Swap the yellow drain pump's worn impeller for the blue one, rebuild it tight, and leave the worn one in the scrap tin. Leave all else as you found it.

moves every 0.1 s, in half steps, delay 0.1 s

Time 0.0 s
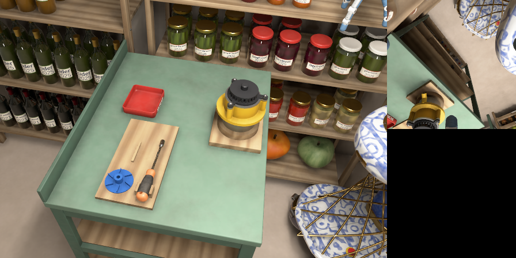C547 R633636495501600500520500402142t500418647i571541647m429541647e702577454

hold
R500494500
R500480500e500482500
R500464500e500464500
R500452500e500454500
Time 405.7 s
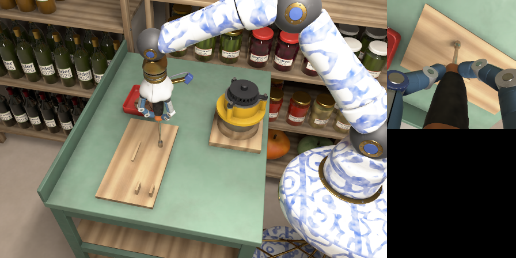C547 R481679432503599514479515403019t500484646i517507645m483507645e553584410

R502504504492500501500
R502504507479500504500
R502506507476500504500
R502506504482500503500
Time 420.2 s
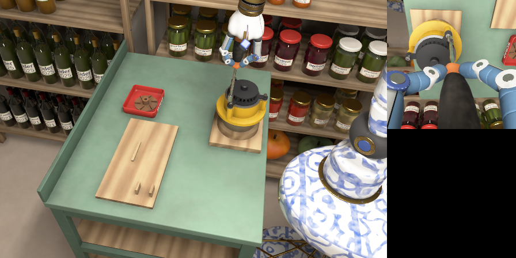C547 R535638441494600505411492545018t500486646i517509645m484509646e599558387

R500498503500378500500
R499500504500378500500
R499500504501378498500
R497500503501376498500
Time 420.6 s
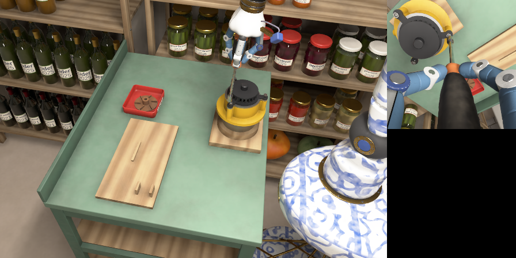C547 R535638442492600498409492459018t500486646i517509645m484509646e598558389

R497498503501376498500e491502524
R496500502500378500500
R497500503500378500500
R496500499500386500500m527494485
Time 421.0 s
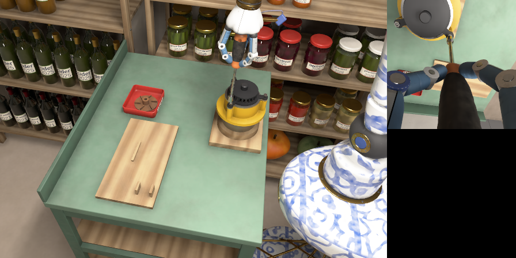C547 R534638442497600493476492403018t500486646i517509645m484509646e596559394

R497498497502428501500
R500500500502472501500
hold
hold
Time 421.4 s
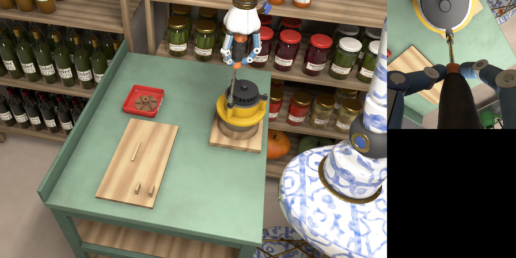C547 R534638442499600493519493402018t500486646i517509645m484509646e595559395

R500506500
R501514498501508498500
R501510498501548498500
R503504500500594500500
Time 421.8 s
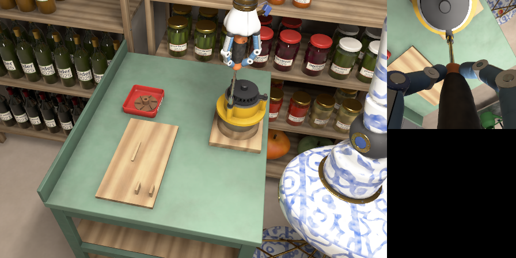C547 R534639442499600493513493401018t500486646i517509645m484509646e595559394

R503504500499618502500
R504504498499624502500
R503504497500624500500
R503504497498624499500
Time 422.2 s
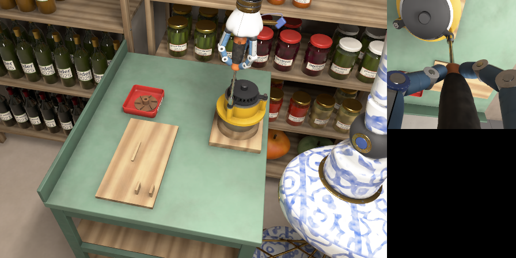C547 R535639442494600496435493424018t500486646i517509645m484509646e597558391

R501504498499624502500
R501504498499624502500
R501504496500624500500
R498504496500624500500
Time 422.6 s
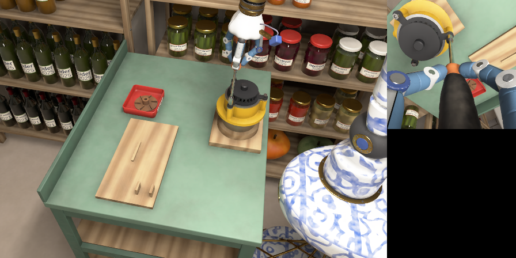C547 R535639441493600502400493503018t500486646i517509645m484509646e599558388

R498504496500624500500
R498504496499624502500
R497504497499624502500
R497504497497624500500
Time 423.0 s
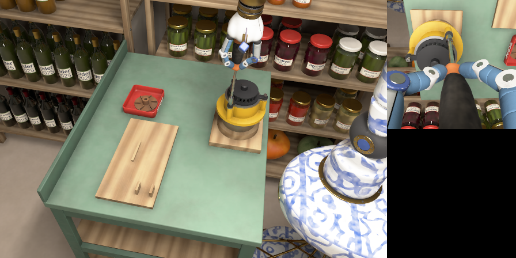C547 R535639441497600507440493580018t500486646i517509645m484509646e598558387

R496504499497624500500
R494504501500624500500
R496504502500624500500
R496504502500624500500
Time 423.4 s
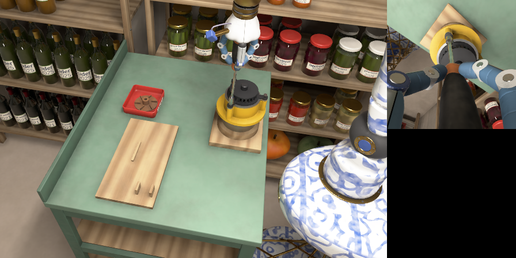C547 R534639441503600506525493597018t500486646i517509645m484509646e595559390

R496504502500624500500
R497504503500624500500
R497504503499624502500e493504518
R499502504499616502500
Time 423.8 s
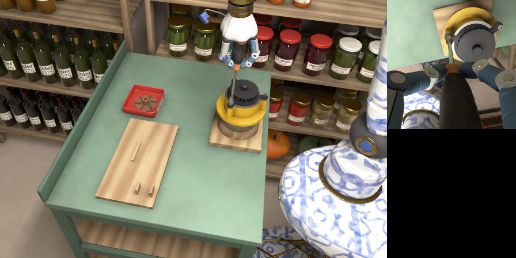C547 R533639441507600502591493542018t500486646i517509645m484509646e593559393

R499496504500574500500
R500490500500520500500
R501488498500456500500
R503492497500406500500
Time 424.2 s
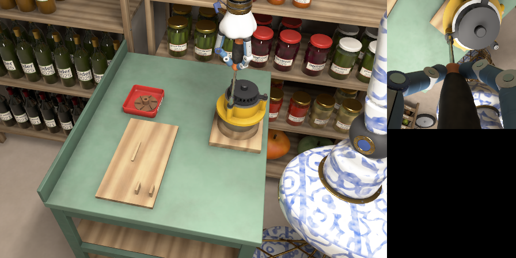C547 R533638441507600499600493505018t500486646i517509645m484509646e593560394

R501496496500382500500
R501498496501378498500
R504498498501378498500
R503498500500378500500
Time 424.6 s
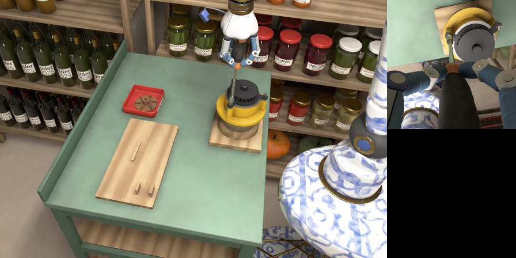C547 R534638441506600504562493578018t500486646i517509645m484509646e595559391

R503500500500378500500
R503500500500378500500
R504498501500378500500
R504498501500378500500
